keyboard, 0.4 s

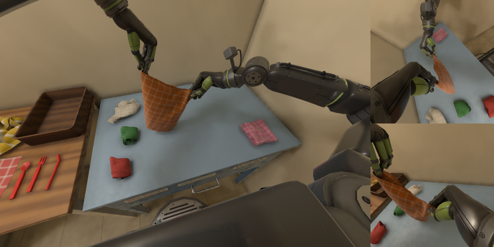R 25 324 394, -69 68 -24, -31 2 95, 0, tips 14 45 123, 22 51 126, 4 47 125, -12 46 122, -27 49 109. L -132 209 377, -23 96 -15, -91 -26 -31, 0, tips 14 -54 121, 24 -55 127, 5 -39 121, -12 -47 122, -28 -49 110. Base. Head -15 52. Camera 1375, 0 79 61, 100 0 0

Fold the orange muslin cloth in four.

R> d10 r9 w7 i1 l4 L> a2 f9 w1 i1 q16 l3
